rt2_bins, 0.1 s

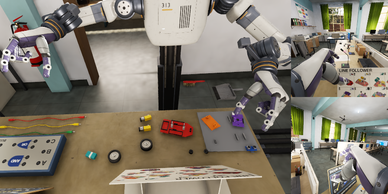R 546 -447 513, 77 -2 -63, 45 -68 57, 53, tips 15 1 125, 15 93 125, 6 44 74, -10 40 66, -22 39 59. L 623 151 376, 48 -53 -70, -88 -32 -36, 53, tips 15 -1 125, 15 -93 126, 6 -44 74, -10 -40 66, -21 -39 60. Base. Camera 932 -108 771, -72 -5 -70, -1 100 -7

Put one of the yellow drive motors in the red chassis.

0 132 138 108 112 137 141 114 128 128 128 128 128 128 128 128 128 128 128 128 128 128 128 118 133 107 150 124 116 114 128 128 128 128 128 128 128 128 128 128 128 128 128 128 128 128 128 128
